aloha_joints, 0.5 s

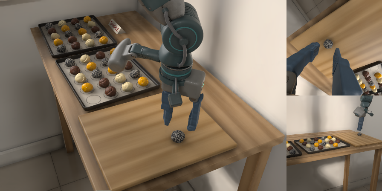R joints 12 59 85 13 35 -67, 648 -103 73, 4 12 -99, -70 72 5, 43. Torso joints 267. Camera 353 -584 555, 34 73 -59, 91 -42 0
[0.214, 1.036, 1.491, 0.219, 0.604, -1.161, 0.48, 0.267]

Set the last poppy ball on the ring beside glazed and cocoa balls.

[0.166, 1.053, 1.461, 0.009, 0.631, -0.885, 0.48, 0.267]
